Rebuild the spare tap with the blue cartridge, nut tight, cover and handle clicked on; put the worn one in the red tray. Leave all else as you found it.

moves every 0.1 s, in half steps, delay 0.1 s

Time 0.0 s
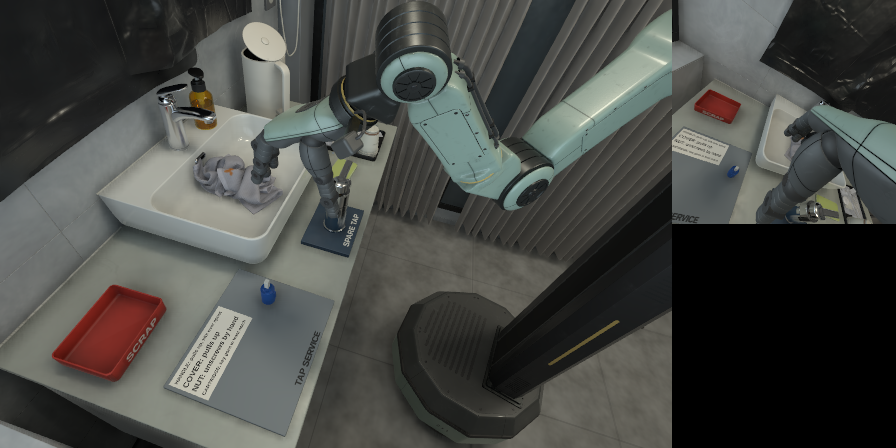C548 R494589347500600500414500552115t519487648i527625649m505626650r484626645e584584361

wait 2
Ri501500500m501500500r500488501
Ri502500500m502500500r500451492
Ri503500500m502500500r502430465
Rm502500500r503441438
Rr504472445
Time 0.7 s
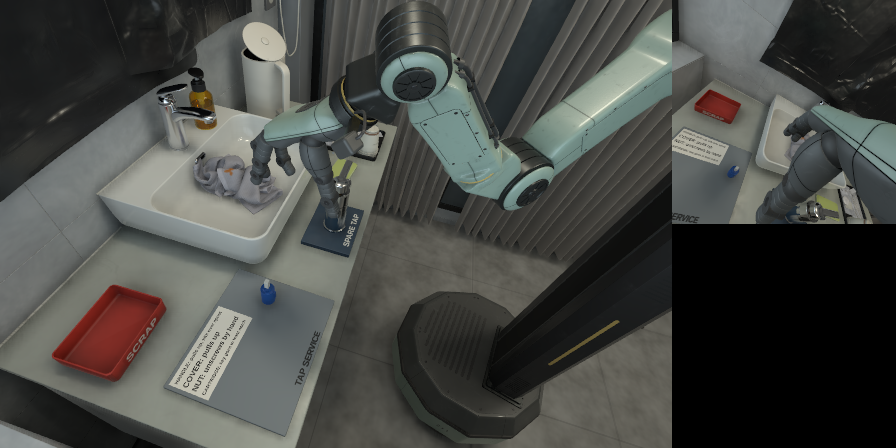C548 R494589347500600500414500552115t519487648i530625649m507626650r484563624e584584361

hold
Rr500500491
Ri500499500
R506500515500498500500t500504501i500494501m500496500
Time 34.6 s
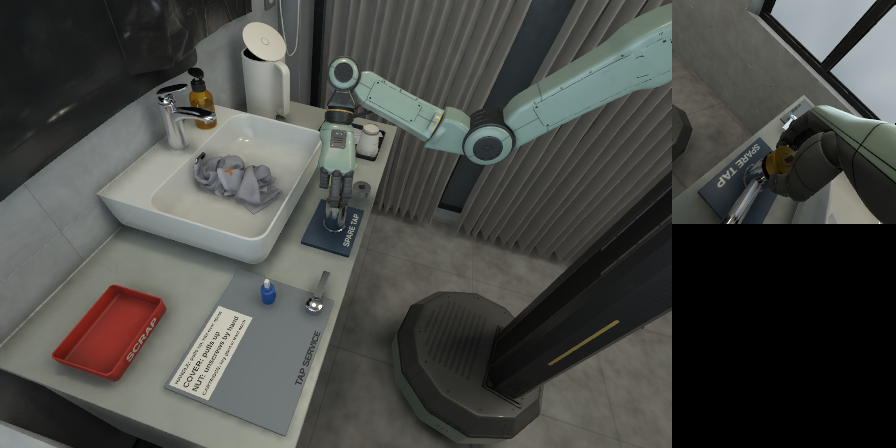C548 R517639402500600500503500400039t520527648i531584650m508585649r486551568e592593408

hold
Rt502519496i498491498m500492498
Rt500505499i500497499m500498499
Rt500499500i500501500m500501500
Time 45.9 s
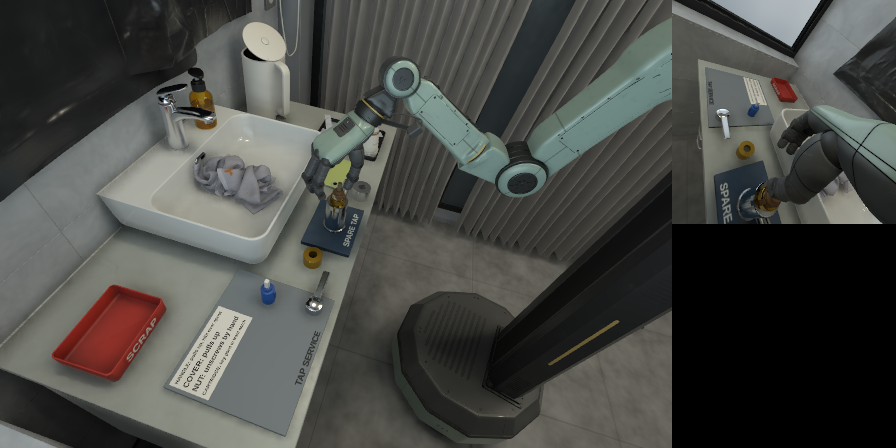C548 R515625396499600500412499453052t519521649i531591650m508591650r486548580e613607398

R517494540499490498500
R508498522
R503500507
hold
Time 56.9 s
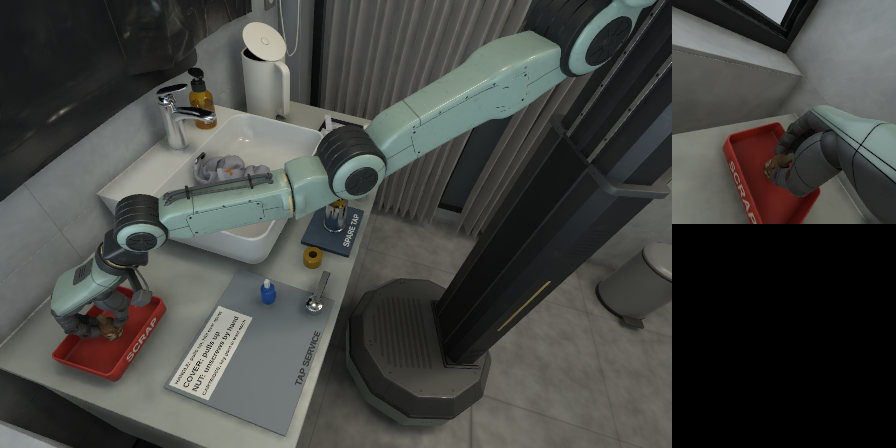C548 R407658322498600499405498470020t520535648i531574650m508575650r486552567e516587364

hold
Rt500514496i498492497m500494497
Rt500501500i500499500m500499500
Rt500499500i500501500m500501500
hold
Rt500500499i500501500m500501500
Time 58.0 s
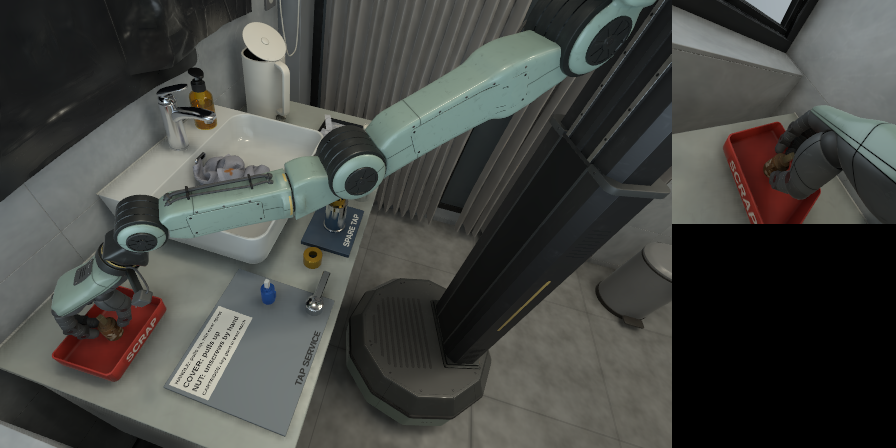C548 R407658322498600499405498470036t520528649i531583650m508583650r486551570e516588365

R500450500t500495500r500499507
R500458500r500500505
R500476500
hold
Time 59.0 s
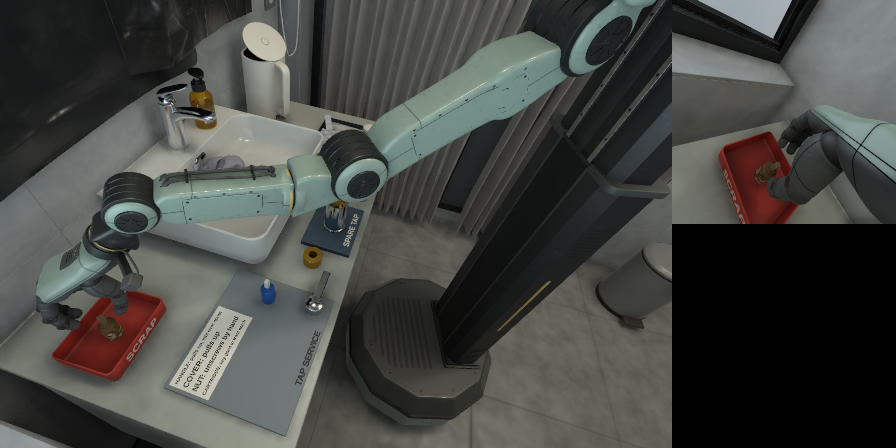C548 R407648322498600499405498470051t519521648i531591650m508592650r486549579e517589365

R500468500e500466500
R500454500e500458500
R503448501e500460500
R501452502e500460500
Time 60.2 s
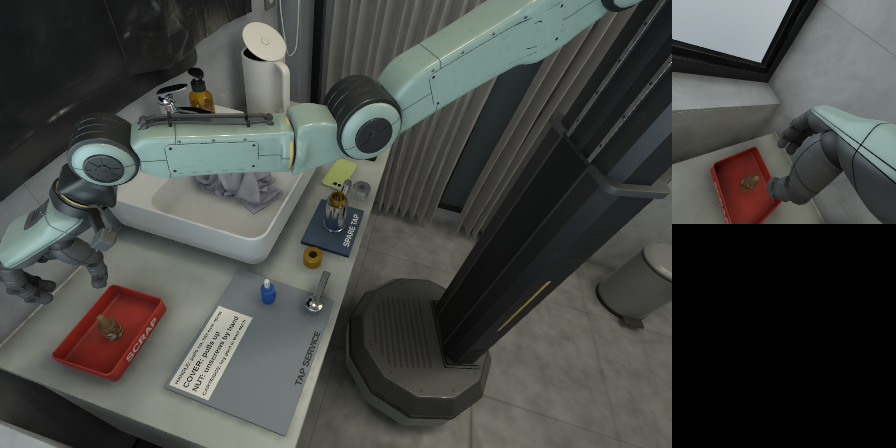C548 R407625322498600499405498470051t519521648i531591650m508592650r486549579e517567365

hold
hold
R522498507500498500500
R544498513500496500500
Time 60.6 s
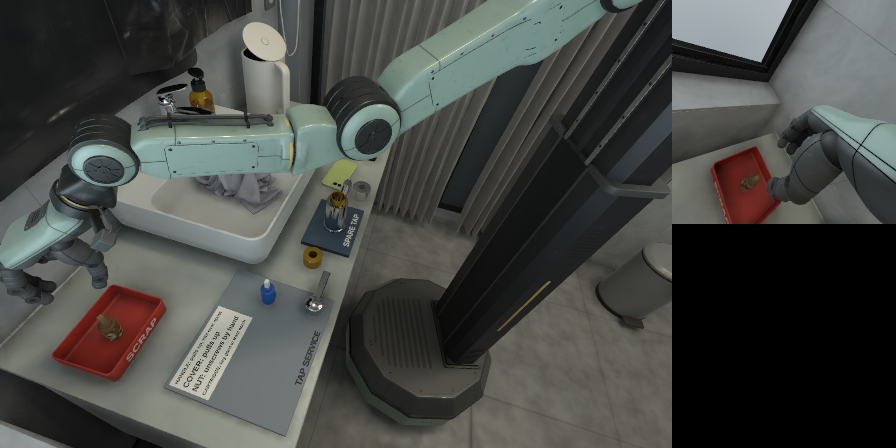C548 R408625322498600499405498470051t519521648i531591650m508592650r486549579e519569365

R558502519500496500500
R564500521500496500500
R569502523501494497500
R576502525501494497500
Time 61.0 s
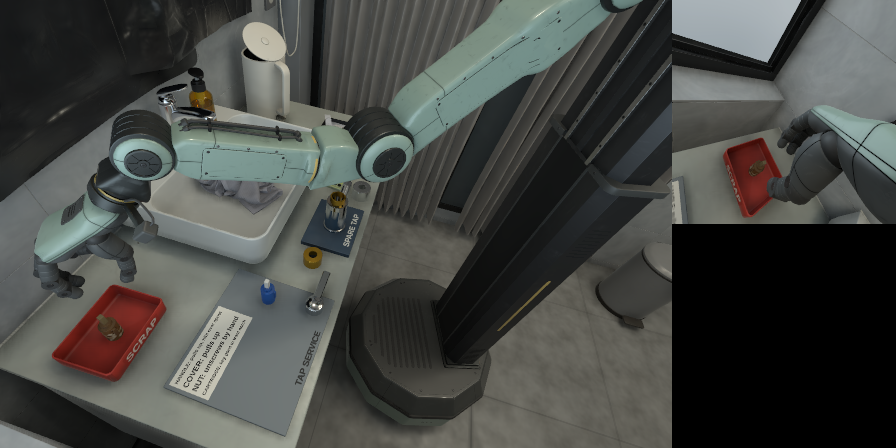C548 R421625326497600499406497466051t519521648i531591650m508592650r486549579e531585370

R585502526501494497500
R592502527501494497500
R596500528500492496500
R597502530500492496500
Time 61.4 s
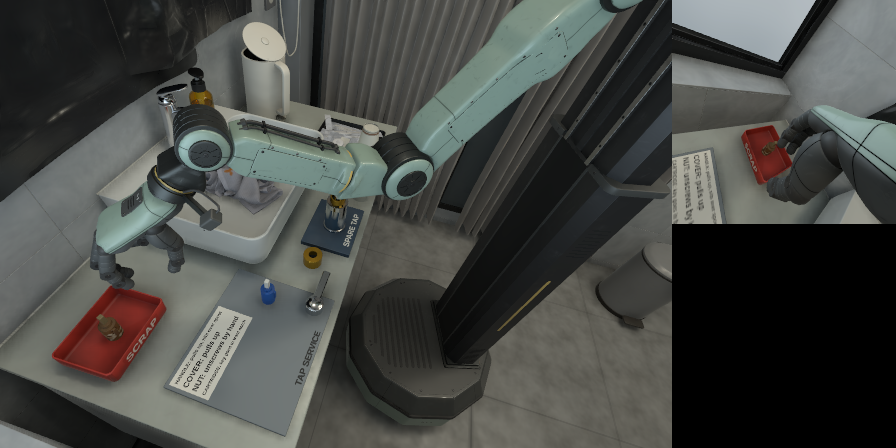C548 R440625332498600500407498462051t519521648i531591650m508592650r486549579e546598375

R595504530501494497500
R597510530501494497500
R597518530500492496500
R590530528500492496500
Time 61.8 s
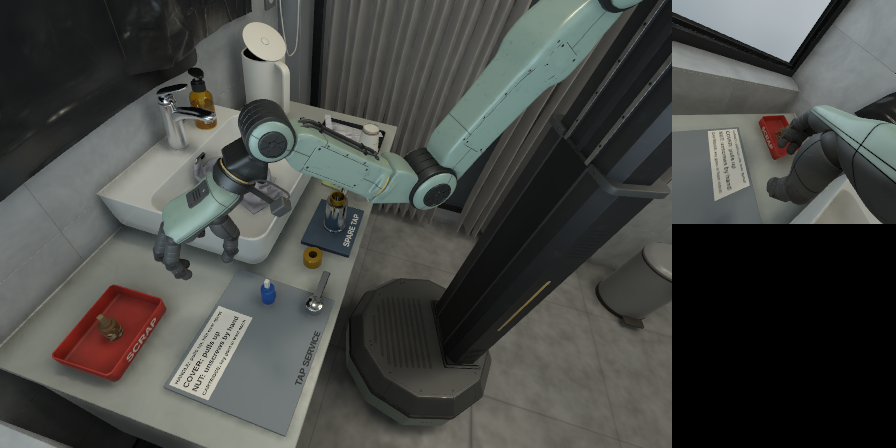C548 R461626339498600500410498457051t520521648i531591650m508592650r486549579e563608381

R580540525501492497500
R565552520501494497500
R548562514499494498500
R527558509
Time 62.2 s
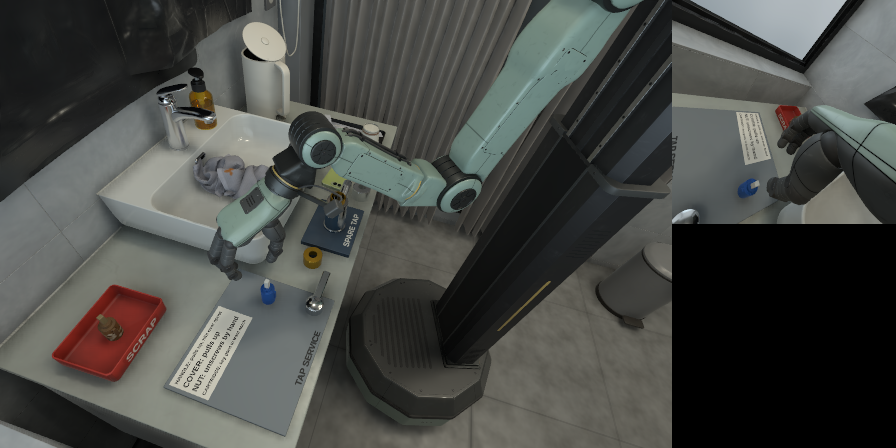C548 R477636344499600500412499453051t520521648i531591650m508592650r486549579e579613387

R512546504501498497500
R504526500
hold
hold
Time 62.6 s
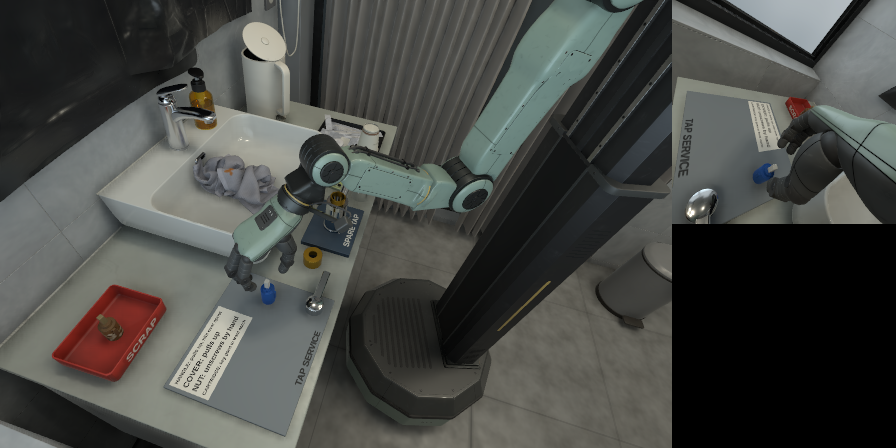C548 R480644344500600500413500451051t520521648i531591650m508592650r486549579e582614388

hold
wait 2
R498498501
hold
hold
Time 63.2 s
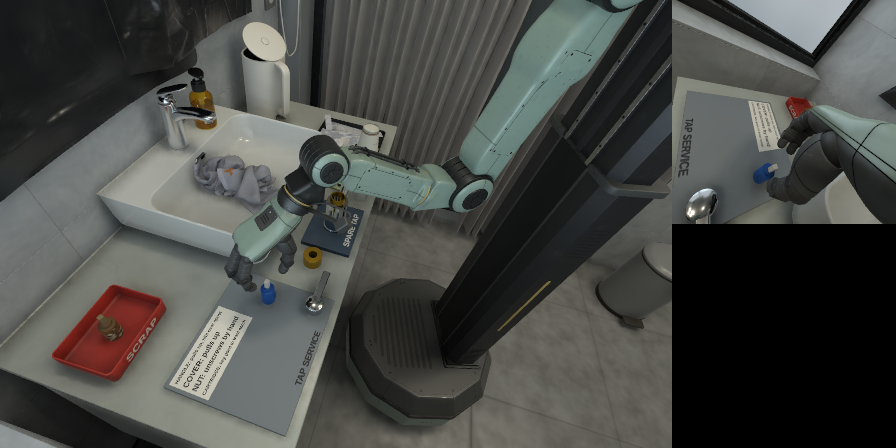C548 R480644344500600500413500451051t520521648i531591650m508592650r486549579e582614388

hold
R501518502t500504500i500497500m500497500
R501536504t500506500i500495500m500495500
R503546501i500495500m500495500
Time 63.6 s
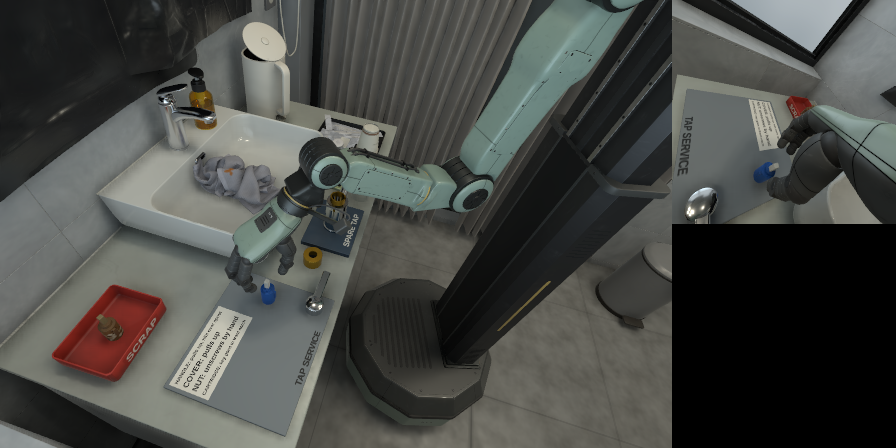C548 R480648345500600500413500451046t520524649i531589650m508589650r486549579e583614388

R502548499t500504500i500495500m500495500
R500540500t500503500i500495500m500495500
R501528502t500503500i500495500m500495500
R501514502t500503500i500495500m500495500
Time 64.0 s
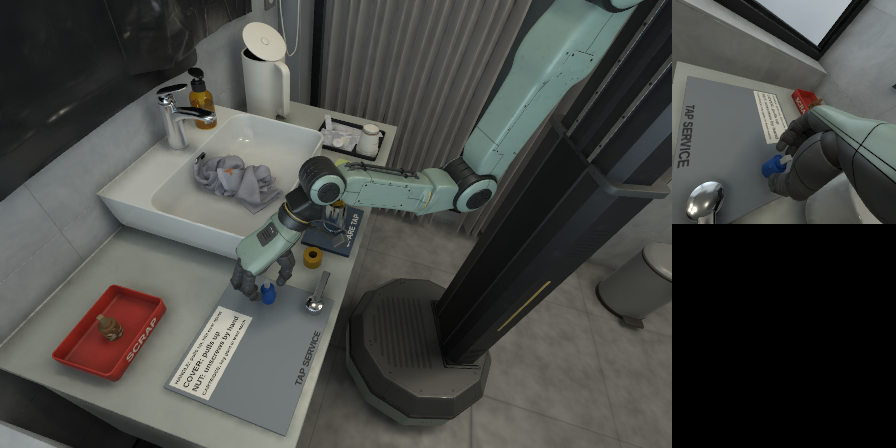C548 R480657345500600500413500451034t520529649i531582650m508582650r486549579e585614389

Rt500504500i500495500m500495500
R500500500t500504500i500495500m500495500
Rt500504500i500495500m500495500
Rt500504500i500495500m500495500
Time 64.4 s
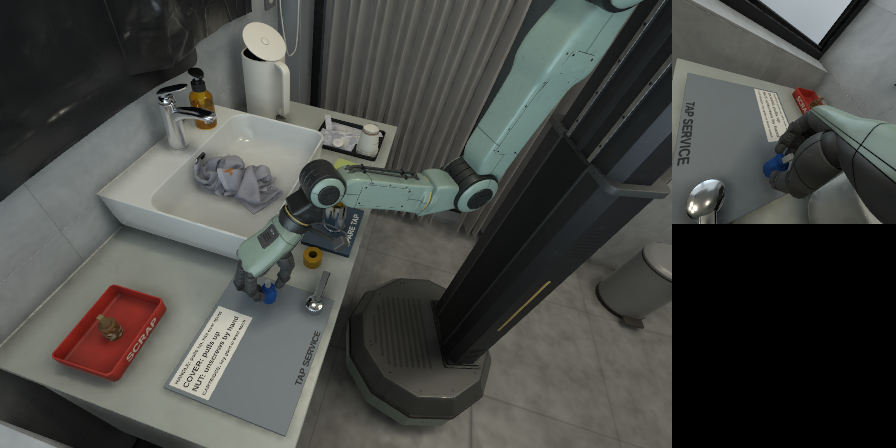C548 R480657345500600500413500451025t520532649i531577650m508577650r486549579e585614389

Rt499500500i500499500m500499500
Rt500509498i499496499m500496498r500500499
Rt501519494i498492497m499492496r500500496
Rt503526492i498488496m499489495
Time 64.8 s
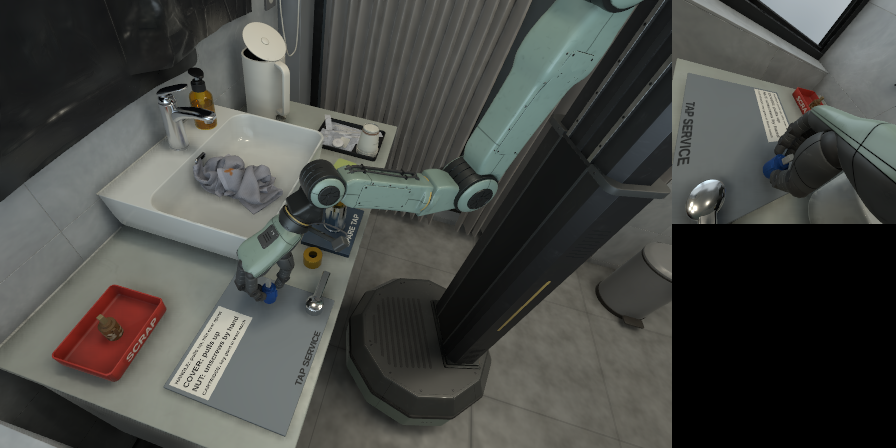C548 R480657345500600500413500451022t519534648i531575650m508575650r486549578e585614389

Rr500500496
R500496500i498487496m500488496r500500497
R500478500r500500497
R499456498r500501497
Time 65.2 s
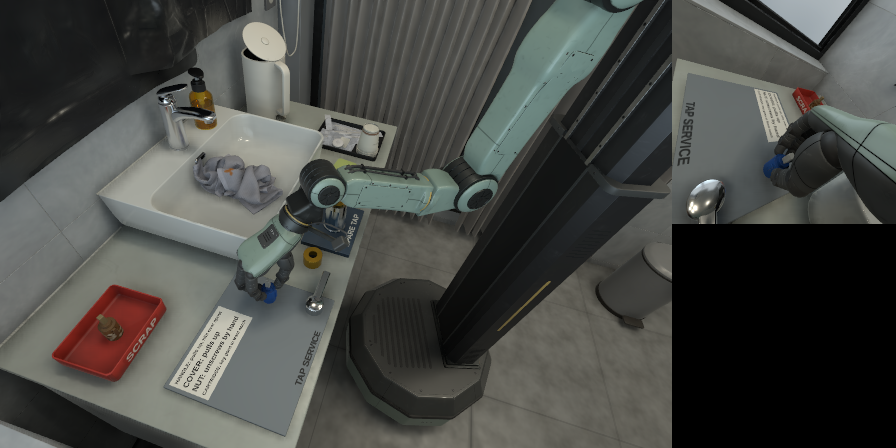C548 R480655345500600500413500451020t520535648i531574650m508575650r487549573e585614389

R500436500
R500422500t502524492m499488495r500501497
R500414500
R500412500r500501497
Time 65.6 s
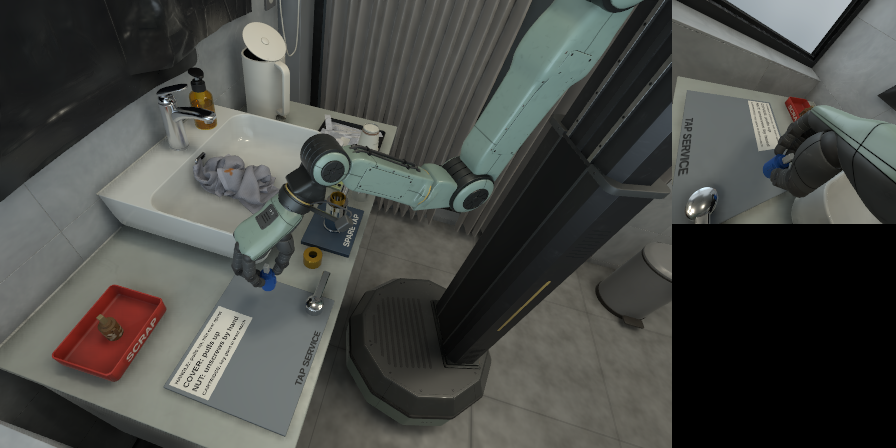C548 R480639345500600500413500451020t520535648i531575650m507575650r486550570e581614388

R500416500
R498424501
R500440500
R499458498
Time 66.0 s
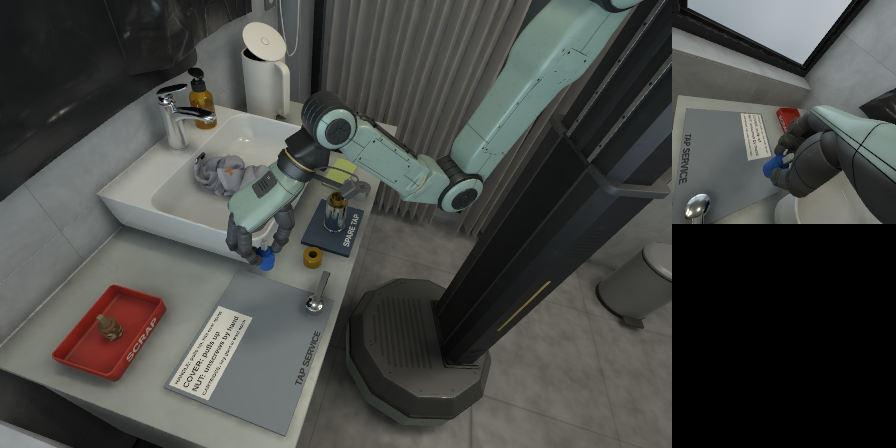C548 R480622345500600500413500451020t520535648i531575650m507575650r486551568e573612385

R499478498
hold
hold
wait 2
B498500497
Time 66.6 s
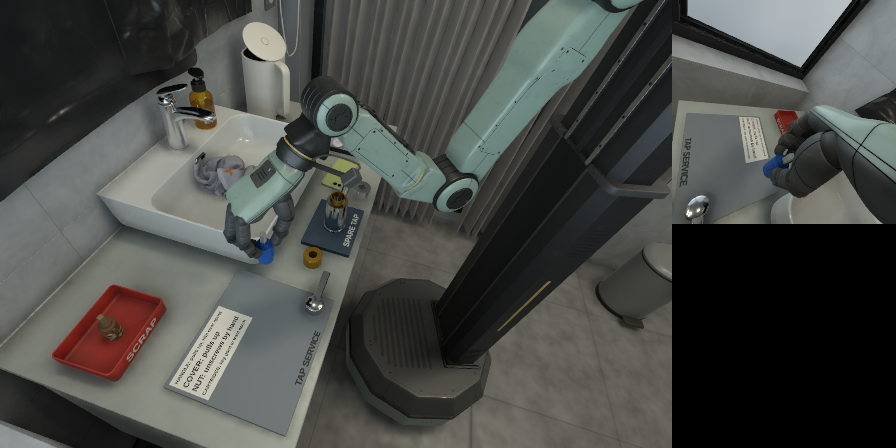C548 R480620345500600500413500451020t520535648i531575650m507575650r486551568e572611385

B493500490
B485500479
R503498503 B478501468
B472501459
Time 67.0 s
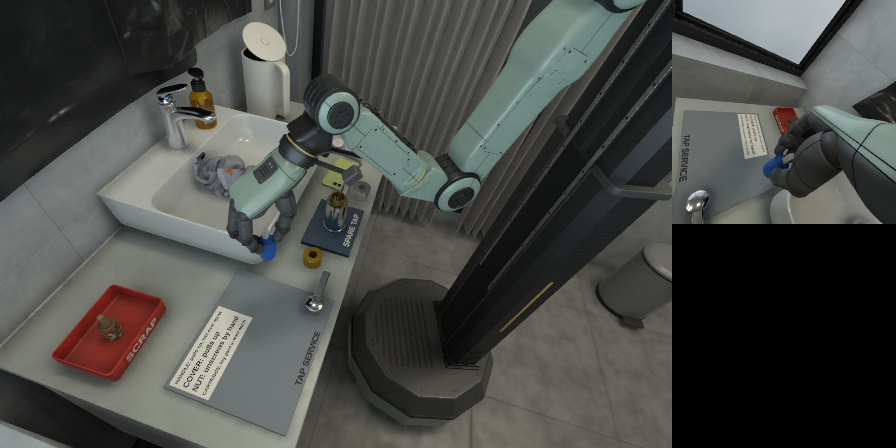C548 R482620351500600500411500455020t520535648i531575650m507575650r486551568e577611388

B466501453
R500498500 B461502447
B459502441
R503498501 B458502440
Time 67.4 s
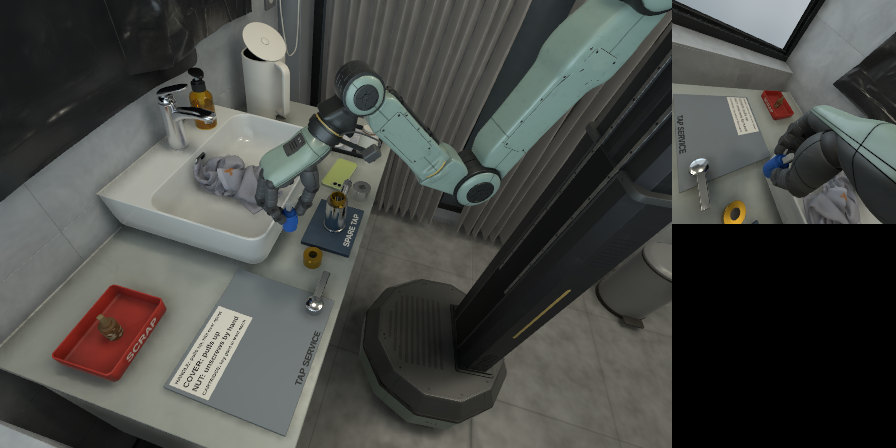C548 R493620372500600500405500470020t520535648i531575650m507575650r486551568e593611393

B457502440
B458502441
B462502445
B466502451
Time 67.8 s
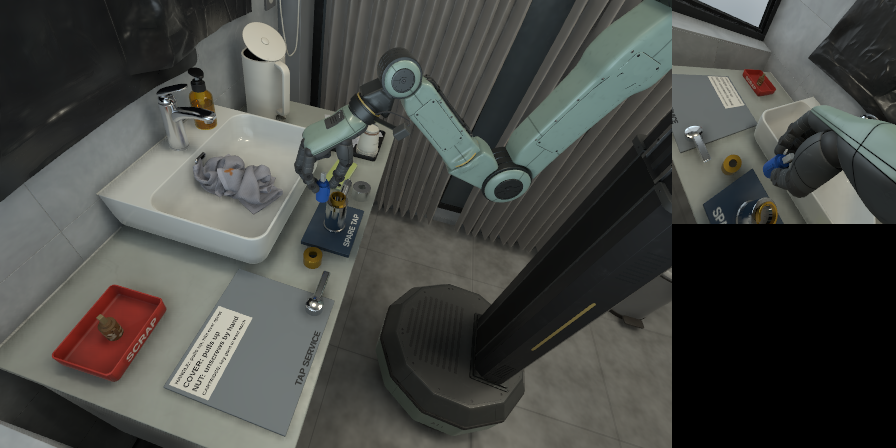C548 R511620394500600500401500488020t520535648i531575650m507575650r486551568e612611396

B471502459
R497502499 B477501469
B484501479
B492501489
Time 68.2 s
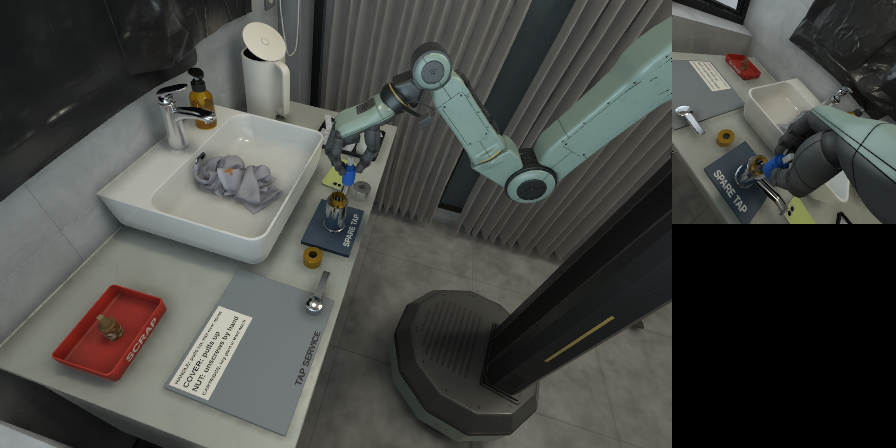C548 R524620405500600500400500500020t520535648i531575650m507575650r486551568e623611396

R497502499
R496502500
hold
hold
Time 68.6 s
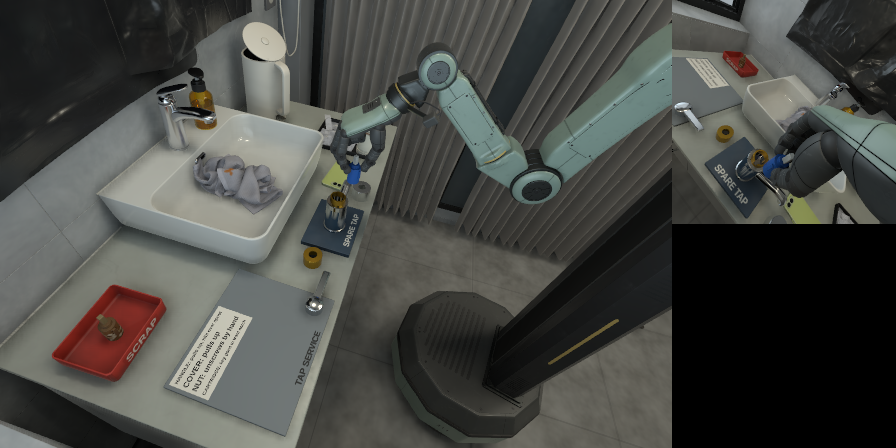C548 R524620406500600500400500501020t520535648i531575650m507575650r486551568e624611396

hold
R493500494500486500500 B500500500
R483502489500474500500
R479504489501468502500
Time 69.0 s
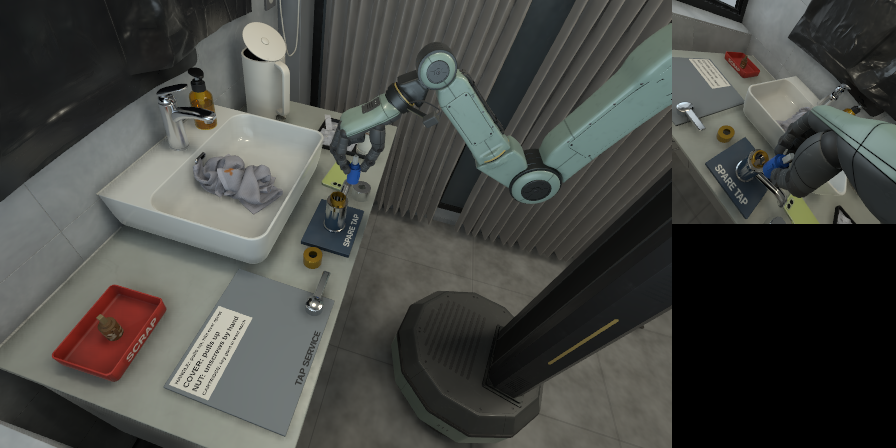C548 R523620405500600500400500493020t520535648i531575650m507575650r486551568e622611396

R478506487499466503500
R482510487499466503500
R486514490499466503500
R489520493498466501500
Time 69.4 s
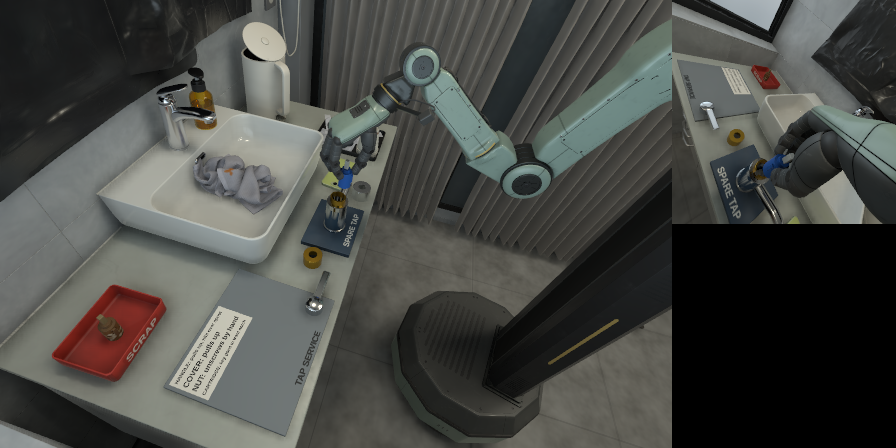C548 R519622402499600500405499468020t520535648i531575650m507575650r486551568e617609399

R492522497498470501500
R497522499500482500500t501523493r500501499
R500522500500494500500
R502514499
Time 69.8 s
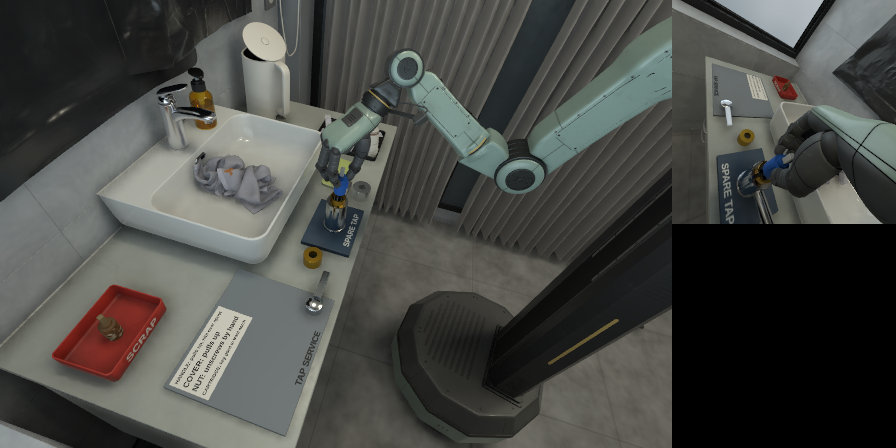C548 R517627402499600499413499451020t519535648i531574650m507575650r486551567e616608400

hold
hold
hold
R497502499500498500500
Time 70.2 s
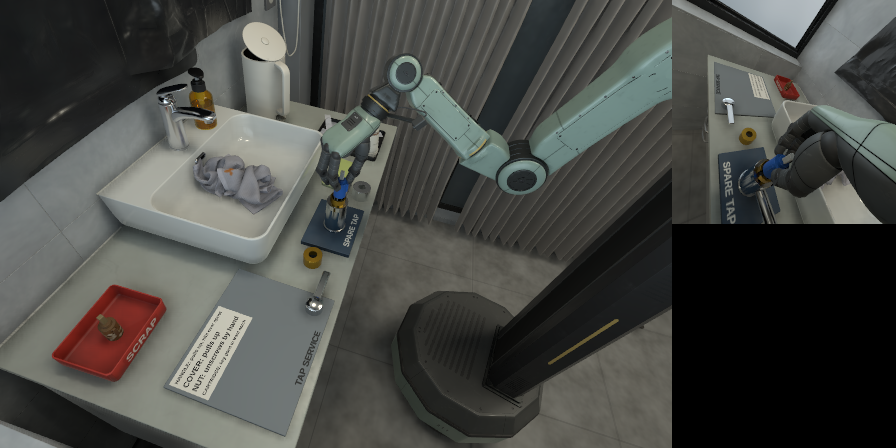C548 R517628402499600499413498451020t519535648i531574650m507575650r486552567e617609400

R496504500502496499500
R498510501
R500518500500498500500
R500522500
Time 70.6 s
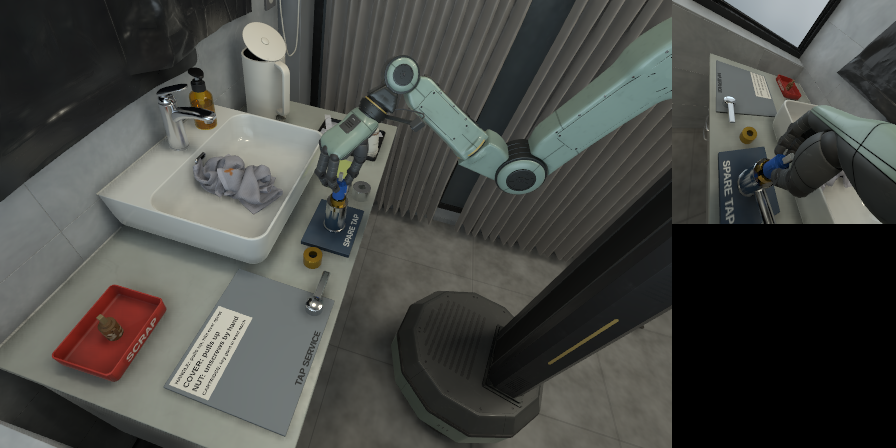C548 R517631402499600500414499449020t519535648i531574650m507575650r486552567e616608400

R500520500
hold
R500510500
hold
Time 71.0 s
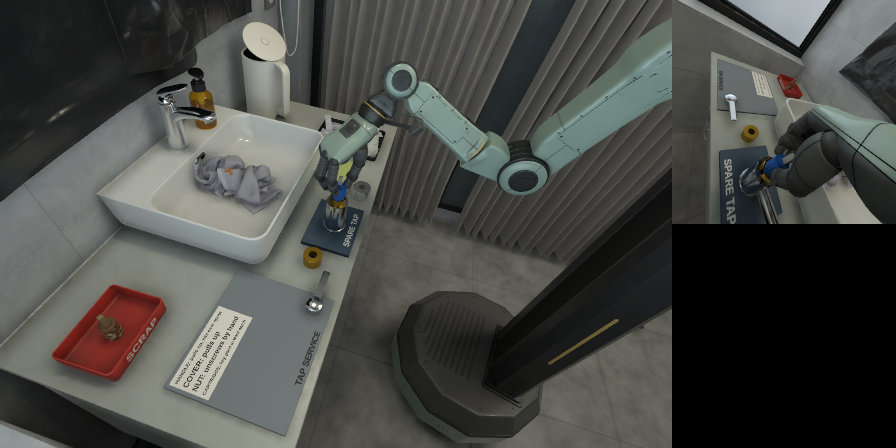C548 R517633402498600500414499449020t519535648i531574650m507574650r486552567e617609400

hold
R500516500
R500528500
R500532500
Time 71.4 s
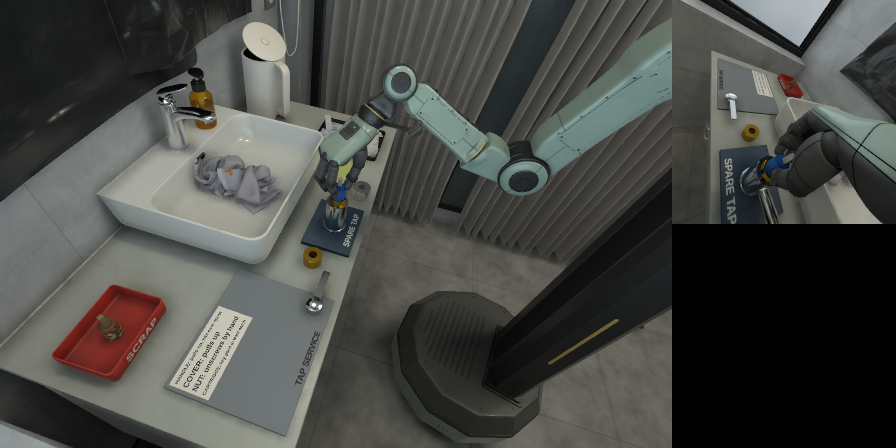C548 R517635402498600500414499449020t519535648i531574650m507574650r486552567e618609399

R500530500
R500522500
hold
hold
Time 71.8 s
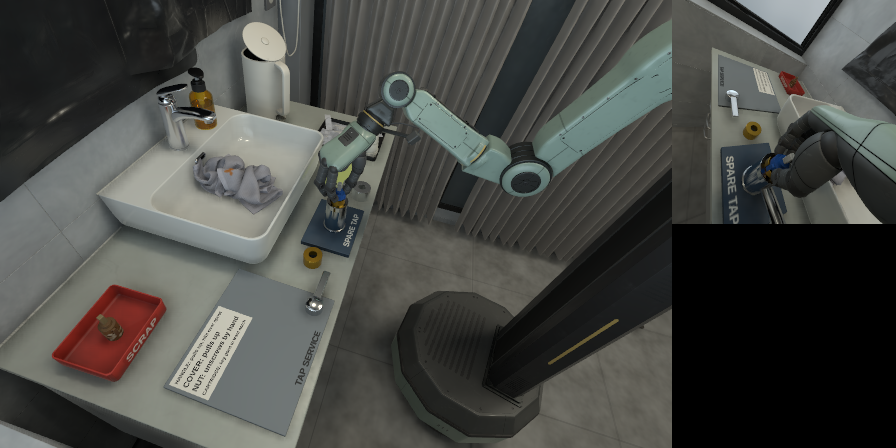C548 R517637402498600500414498449020t519535648i531574650m507574650r486552567e619609399

R500508500t501512497i499493498m500494498
R500504500t500501500i500500501m500499500
R500504500t500499500i500501500m500501500
hold
